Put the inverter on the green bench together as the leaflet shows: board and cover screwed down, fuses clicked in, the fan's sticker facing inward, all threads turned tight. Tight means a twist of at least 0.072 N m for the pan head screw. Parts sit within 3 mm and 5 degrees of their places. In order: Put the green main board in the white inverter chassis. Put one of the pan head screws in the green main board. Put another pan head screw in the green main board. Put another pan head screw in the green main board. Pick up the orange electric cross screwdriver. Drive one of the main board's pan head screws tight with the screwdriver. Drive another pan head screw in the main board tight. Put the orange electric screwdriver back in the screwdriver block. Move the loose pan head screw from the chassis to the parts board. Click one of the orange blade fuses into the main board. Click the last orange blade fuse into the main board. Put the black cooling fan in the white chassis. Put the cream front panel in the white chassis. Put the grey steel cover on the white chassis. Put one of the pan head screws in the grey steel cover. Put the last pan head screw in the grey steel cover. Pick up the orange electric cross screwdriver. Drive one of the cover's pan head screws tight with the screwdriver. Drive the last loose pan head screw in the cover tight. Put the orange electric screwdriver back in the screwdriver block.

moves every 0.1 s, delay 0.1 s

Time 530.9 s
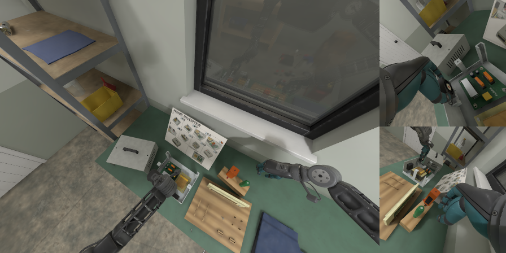C559 R591664280500600500415500552017t515531625i524562626m506563625r490540566e633592186 L452703281496600494583500444029t514483624i515424625m507455563r490457555e414648201 E511559

L501502495500500501500
L501503493500500502500t502482497
L501503494500500502500
L501502496
L500501499500500501500
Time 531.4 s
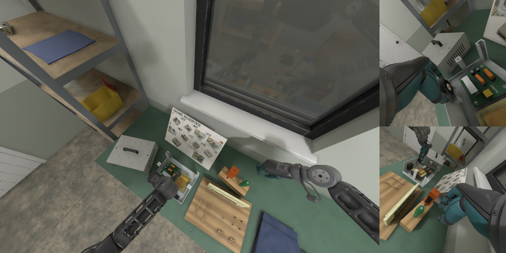C559 R591664280500600500415500552017t515531625i524562626m506563625r490540566e633592186 L452704279494600494583502444029t515483624i515424625m507455563r490457555e415648200 E511559

hold
hold
hold
hold
L500502499
L500503498500499499500
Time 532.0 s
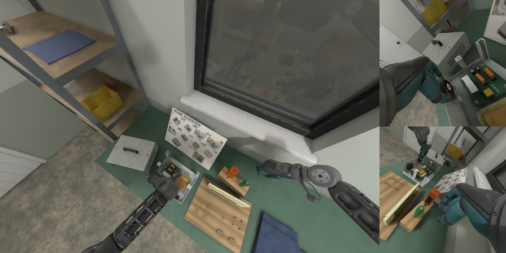C559 R591664280500600500415500552017t515531625i524562626m506563625r490540566e633592186 L452704278493600494583503444029t515483624i515424625m507455563r490457555e415648200 E511559

L500504498
L500505499
L500506500
L500506500
L500505500
